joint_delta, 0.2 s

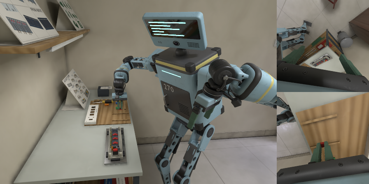R joints 74 83 -80 131 -110 78 -15, 301 -377 84, -5 -5 -100, 91 -41 -3, 11. L joints 10 94 34 119 116 -99 -44, 340 401 363, 5 -25 -97, 98 18 0, 110. Torso joints 462. Base. Camera 881 819 715, -49 -79 -35, -85 52 2

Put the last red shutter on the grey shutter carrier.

R539394484466504554558489 L497499497500498502499500 T502 B500500500
